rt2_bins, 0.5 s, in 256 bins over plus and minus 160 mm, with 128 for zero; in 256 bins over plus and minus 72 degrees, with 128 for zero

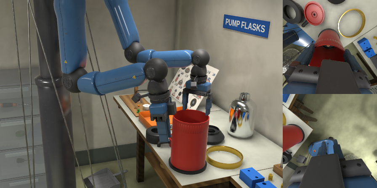R 409 -303 265, 17 -3 -98, -15 -99 0, 24. L 504 40 233, 0 0 -100, 93 -37 0, 94. Base. Camera 498 -1237 735, -17 93 -33, 98 19 2

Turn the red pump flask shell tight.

0 128 128 128 128 128 128 191 137 124 124 128 128 102 1 128 128 128
